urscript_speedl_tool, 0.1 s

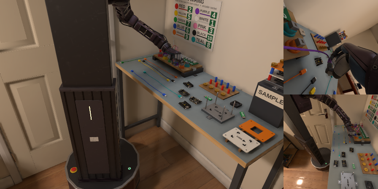R 228 549 1230, 17 86 -47, 82 -39 -42, 3, tips 13 27 91, 16 48 93, 5 38 53, -9 36 47, -18 35 42. Base. Camera 1446, 0 53 85, 100 -1 0

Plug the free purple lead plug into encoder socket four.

speedl(in_tool([0.045, 0.085, 0.004, -0.54, 0.77, 0.30]), a=5)
rq_move(255)
set_thumb([0.000, 0.000, 0.000])
set_index([0.000, 0.000, 0.000])
set_middle([0.000, 0.000, 0.000])
set_ring([0.000, 0.000, 0.000])
set_little([0.000, 0.000, 0.000])
set_base([0.000, 0.000, 0.00])
